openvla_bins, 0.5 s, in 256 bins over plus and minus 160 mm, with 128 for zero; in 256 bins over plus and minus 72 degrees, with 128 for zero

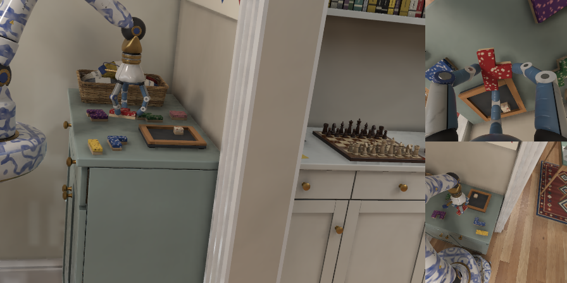R -268 -101 1831, -11 95 28, 64 -15 76, 61, tips 0 -39 146, 35 19 146, -33 18 146. Base. Camera 541, 12 -95 -29

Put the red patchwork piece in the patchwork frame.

169 135 121 121 189 145 83 128 128 128 128 128 128 128 128 128 128 128 128
